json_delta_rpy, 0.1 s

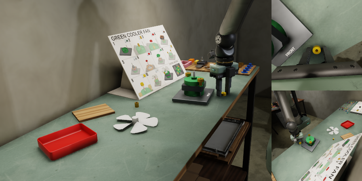R 359 -215 13, 0 0 -100, -51 -86 0, 36. Base. Camera 79 846 404, 53 -78 -33, -84 -54 -7

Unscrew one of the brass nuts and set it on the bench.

{"arm": {"position": {"x": 0.0, "y": 0.0, "z": 8.0}}}
